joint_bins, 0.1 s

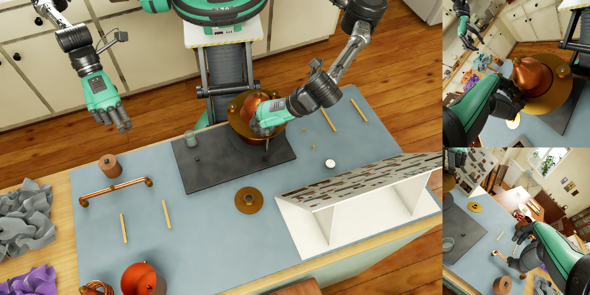R joints 127 86 -111 118 89 -56 13, 476 -298 254, 14 5 -99, 92 37 15, 37, tips 15 21 124, 24 73 125, 6 72 125, -10 40 66, -21 39 59. L joints 90 34 -79 74 119 -83 -69, 510 82 190, 1 -1 -100, 31 95 -1, 8, tips 25 -39 122, 23 -60 124, 2 -63 125, -10 -40 61, -21 -39 55. Torso joints 311. Base. Camera 1000 -46 929, -52 -1 -85, 9 99 -7

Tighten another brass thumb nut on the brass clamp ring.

128 128 128 128 128 128 128 97 128 128 128 128 128 128 128 128 128 128 128 128 128 128 128 128 128 128 129 128 128 128 8 127 136 131 130 125 129 127 122 130 128 128 128 128 128 128 128 128 128 128
